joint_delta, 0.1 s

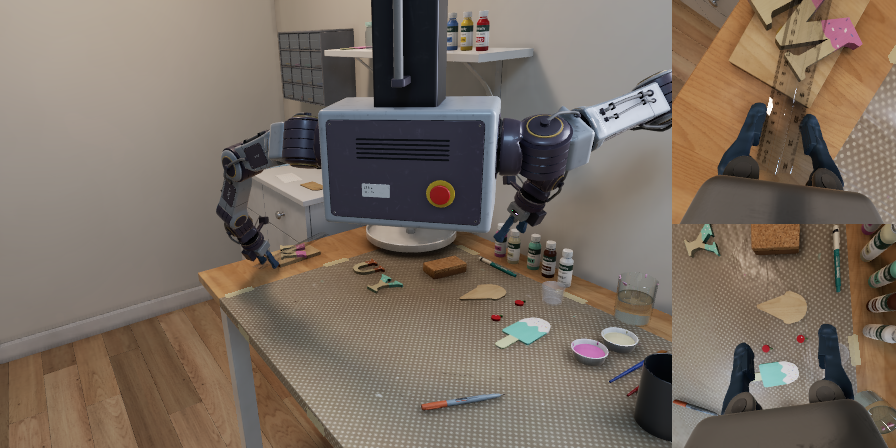R joints 119 55 35 132 31 11 98, 323 -182 196, 25 36 -90, 82 -57 0, 72. L joints 68 60 27 51 -25 -22 107, 366 515 24, 48 -18 -86, -35 -94 0, 38. Torso joints 631. Base. Camera -910 -181 694, 87 32 -36, 32 -94 -5

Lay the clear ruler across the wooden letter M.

R500500500501500500500500 L501502499502500501499520 B500500500
